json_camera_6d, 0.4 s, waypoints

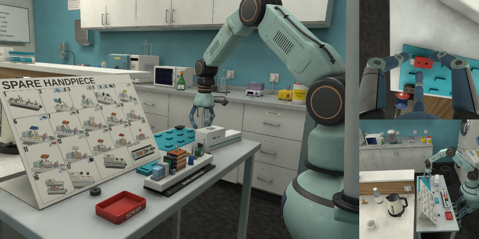R 100 31 1231, -4 97 22, -78 11 -62, 45, tips 0 -31 147, 27 15 147, -26 15 146. Base. Camera 327, 4 -98 -22
{"arm": {"position": [0.100, 0.031, 1.231], "rotation": [0.630, 0.196, -0.751, -0.775, 0.107, -0.622], "gripper": 0.045, "thumb": [0.000, -0.031, 0.147], "index": [0.027, 0.015, 0.147], "middle": [-0.026, 0.015, 0.146]}, "base": [0.000, 0.000, 0.000]}

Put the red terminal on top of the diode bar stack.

{"arm": {"position": [0.095, 0.043, 1.232], "rotation": [0.630, 0.193, -0.752, -0.775, 0.096, -0.625], "gripper": 0.046, "thumb": [0.000, -0.031, 0.146], "index": [0.027, 0.015, 0.147], "middle": [-0.026, 0.016, 0.146]}, "base": [0.000, 0.000, 0.000]}
